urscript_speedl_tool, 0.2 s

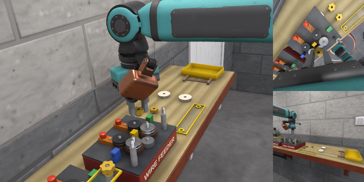R -24 323 583, 0 100 -1, 90 1 44, 26. Camera 1350, -4 42 91, 100 9 0

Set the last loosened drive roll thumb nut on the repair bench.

speedl(in_tool([0.205, 0.161, 0.022, 0.01, 0.04, 2.01]), a=5)
rq_move(255)
